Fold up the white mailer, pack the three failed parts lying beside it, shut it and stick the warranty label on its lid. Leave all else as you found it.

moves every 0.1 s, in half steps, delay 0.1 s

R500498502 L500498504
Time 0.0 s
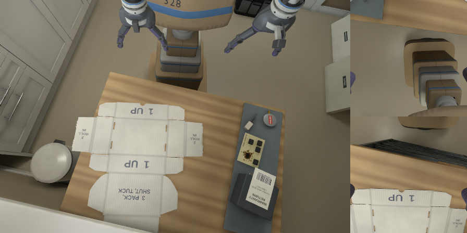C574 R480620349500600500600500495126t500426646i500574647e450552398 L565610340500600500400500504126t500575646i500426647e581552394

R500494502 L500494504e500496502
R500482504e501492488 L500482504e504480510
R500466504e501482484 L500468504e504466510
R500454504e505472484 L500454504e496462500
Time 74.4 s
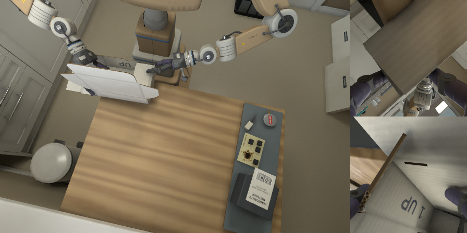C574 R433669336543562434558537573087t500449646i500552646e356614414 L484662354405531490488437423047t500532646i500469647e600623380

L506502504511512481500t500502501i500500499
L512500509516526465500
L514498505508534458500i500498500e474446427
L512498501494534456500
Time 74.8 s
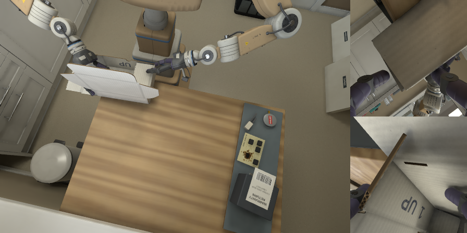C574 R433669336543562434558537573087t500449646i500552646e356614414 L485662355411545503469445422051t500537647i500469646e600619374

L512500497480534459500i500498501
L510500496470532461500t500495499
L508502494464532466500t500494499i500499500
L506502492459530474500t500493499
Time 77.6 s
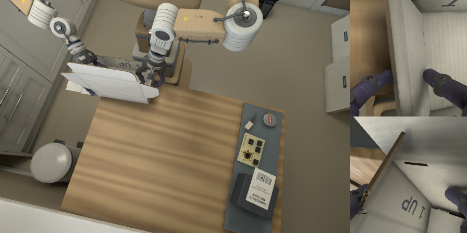C574 R433669336543562434558537573086t500450646i500553646e356614414 L481670341475594479404479521027t500521643i500477645e549592344

L500498502498498494500t500487496i500530487e480482499
L502498502500498494500i500530487e478480501
L504498500500498494500t500486496e482482501
L504500500e490486500
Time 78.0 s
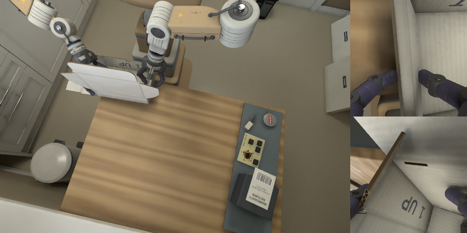C574 R433669336543562434558537573086t500450646i500552646e356614414 L482670341479595477403484519019t500518643i500482645e545588344

L506500500500500498500e496490500
Le498494500
L504502500500500500500
L504502500500502504500
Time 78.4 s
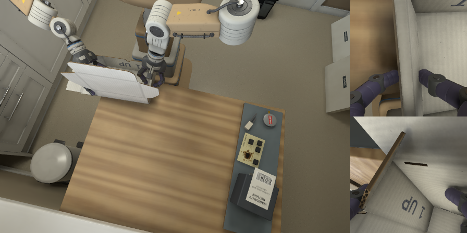C574 R433669336543562434558537573086t500450646i500552646e356614414 L482670341480595477403484519018t500518643i500483645e544586344

L506502498502504510500
L508502498503504516500
L508502498503504520500
L508502498503506522500
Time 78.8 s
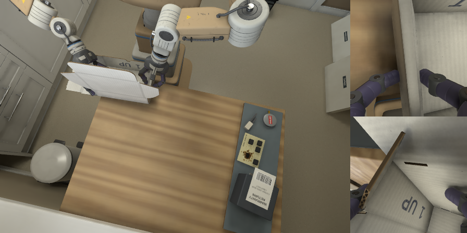C574 R433669336543562434558537573086t500450646i500552646e357614414 L483670341471593479405475521019t500519644i500484645e551587343

L510502498503506522500t500482493i500525487
L510502498503506524500
L508502498503506524500t500480492i500523489
L508502500503506522500
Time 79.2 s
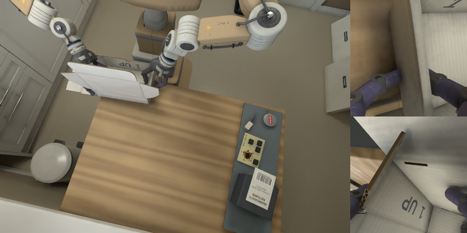C574 R433669336543562434558537573086t500450646i500552646e356614414 L484671341455588483412460525019t500522646i500486643e565592345

L506500500503504518500t500479491i500521491
L504500500500500502500
L502498500497498488500
L500498500497494478500t500476489i500519492
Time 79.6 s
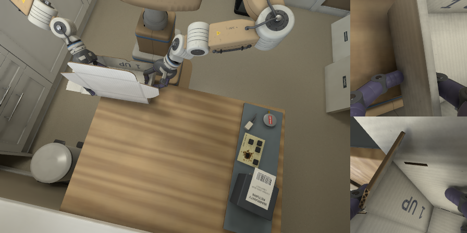C574 R433669336543562434558537573086t500450646i500552646e356614414 L484671340451586484414455525019t500523646i500487643e572596347

L500498502497492472500
L500500500495492470500
L502502500494492468500t500479491i500521491
L504506500494492468500
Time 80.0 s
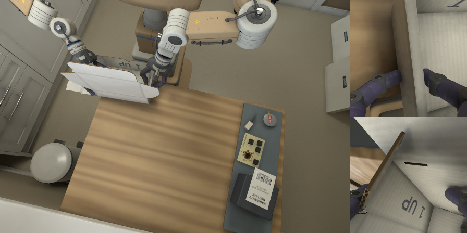C574 R433669336543562434558537573086t500450646i500553646e357614414 L483670341469593480406474522018t500520645i500485644e557590344

L506510500495492470500t500481492i500523489e414472504
L508510500497494482500e448480505
hold
Lt500484494i500524488
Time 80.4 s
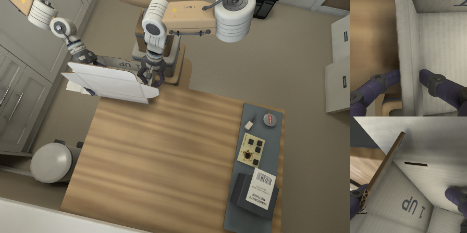C574 R433669336543562434558537573086t500450646i500552646e357614414 L483670341484596476402488518017t500518643i500484645e542584344

L512510497500500496500
L510510498500500498500
L508506498502502506500
L508502498505506516500
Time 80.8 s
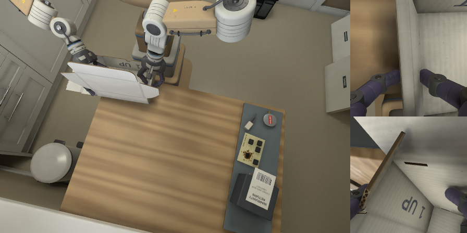C574 R433669336543562434558537573086t500450646i500552646e357614414 L483670341483596476403487519017t500519643i500485645e542584344

L508502498503506522500
L510500498503506524500
L508500500503506522500t500481493
L506500500503506522500
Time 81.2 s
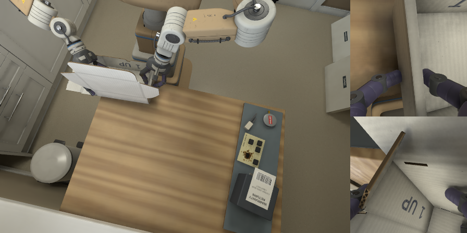C574 R433669336543562434558537573086t500450646i500552646e357614414 L483670341467592480407471522018t500521645i500486644e555587343

L506498500503506524500
L506496500503506524500t500479491i500521490
L506496500503506522500
L504496500503506518500
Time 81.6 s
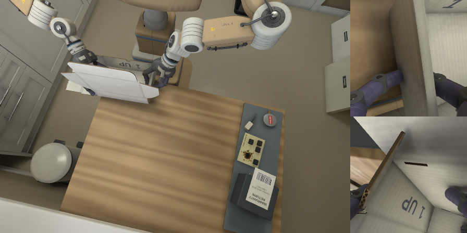C574 R433669336543562434558537573086t500450646i500552646e356614414 L484670340453587484413457525016t500520645i500487644e568592345

L502496500500502504500
L500496500498496490500t500485493i500516493
R498526504 L498498502497494478500t500483492i500518492
L498500502497492472500t500483492i500519491
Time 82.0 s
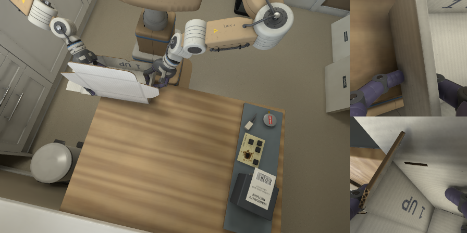C574 R433669336543562434558537573086t500450646i500552646e356614414 L484670340454587483412459525013t500518644i500488643e570593346

L498500502495492470500t500485495i500515495
L500502502494492468500t500489497i500511497
L500506500495492470500t500488496i500515495
L502510500495492474500t500486494i500519491e420478506
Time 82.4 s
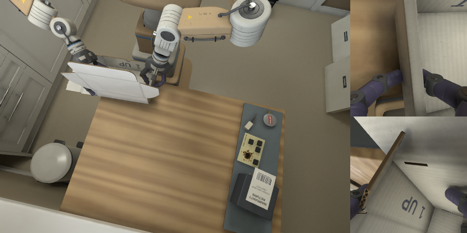C574 R433669336543562434558537573086t500450646i500553646e356614414 L484670341476594478404480520012t500516644i500487645e551587343

L504510500497496482500t500484493i500522489e444482507
L506508500500498492500t500483493i500525487
hold
hold
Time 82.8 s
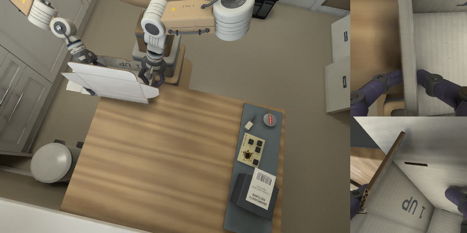C574 R433669336543562434558537573086t500450646i500553646e357614414 L483671341485596476402489518011t500515643i500487645e541582344

L504504500502504510500
L504500500505506520500
L506498500505506524500
L504498500503506524500
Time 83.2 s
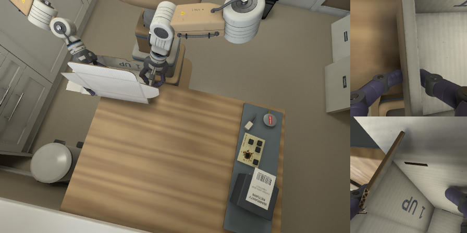C574 R433669336543562434558537573086t500450646i500553646e357614414 L484670341476595478404480520010t500515644i500488644e547584343

L502496500503508524500
L502494500503508524500t500481492i500526487
L502492500503506526500t500485493i500523489
L502490500503506526500t500487494i500524488
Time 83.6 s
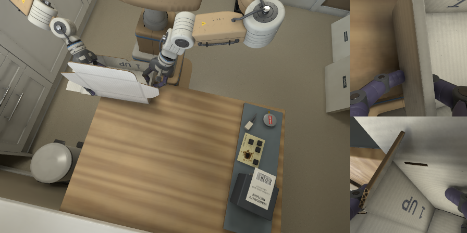C574 R433669336543562435558537573086t500450646i500553646e356614414 L484670340460590482410465524005t500511644i500489644e561588344

L502492500503506524500t500485492i500526486
L500492500503504518500
L500494502500500504500
L498496502498498490500
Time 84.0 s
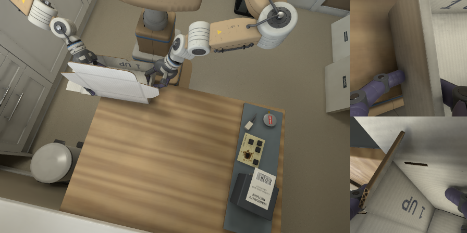C574 R433669336543562434558537573085t500450646i500553646e356614414 L485670340449585485415454525007t500513645i500489644e572593347

L496498502497496480500
L496500502497492474500
L496502502495492470500
L496502502495492470500
